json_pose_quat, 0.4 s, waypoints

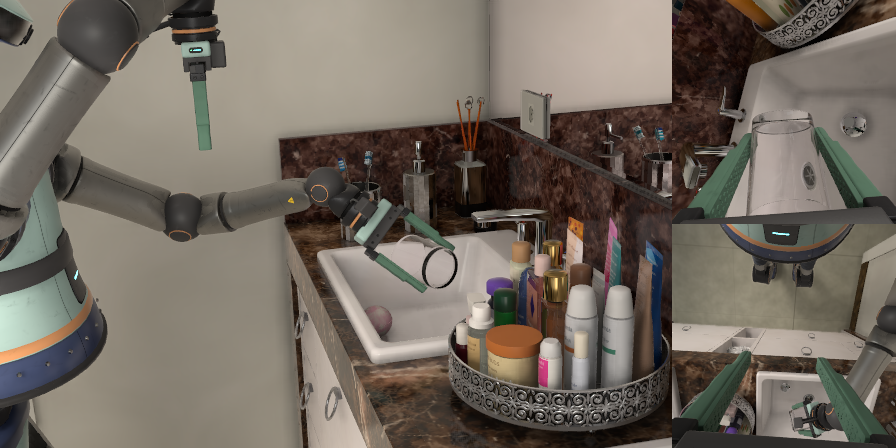R 347 25 354, 0 0 -100, 0 100 0, 80. L 709 113 82, 73 -31 -60, -68 -33 -66, 73. Camera 349 -1285 600, 13 95 -29, 99 -16 -5
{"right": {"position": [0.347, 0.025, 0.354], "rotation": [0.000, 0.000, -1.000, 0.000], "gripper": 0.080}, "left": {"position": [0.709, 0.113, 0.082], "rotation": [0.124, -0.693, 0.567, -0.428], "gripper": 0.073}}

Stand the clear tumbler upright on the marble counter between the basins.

{"left": {"position": [0.668, 0.059, 0.105], "rotation": [0.219, -0.550, 0.703, -0.394], "gripper": 0.064}}
